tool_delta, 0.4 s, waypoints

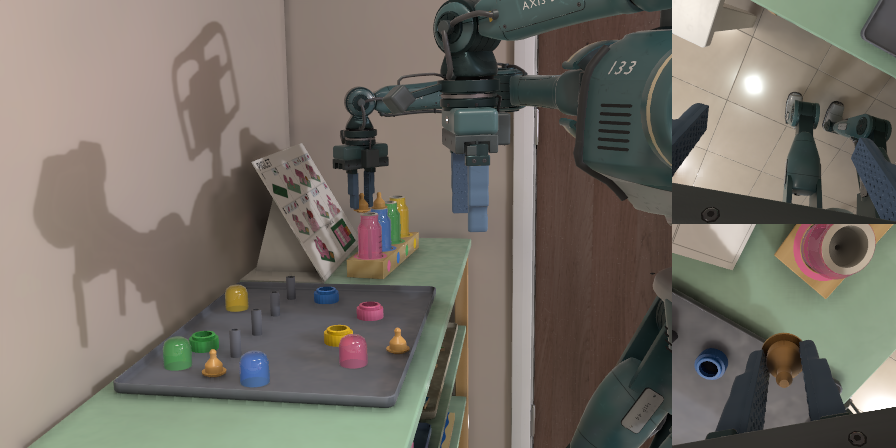R 45 289 1775, -1 100 0, 84 1 55, 25. L 149 174 978, 0 100 0, -1 0 100, 110. Base. Camera 468, -1 19 98, 100 3 0

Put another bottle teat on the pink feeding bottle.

R556554482500500500496 L500500500 B500500500
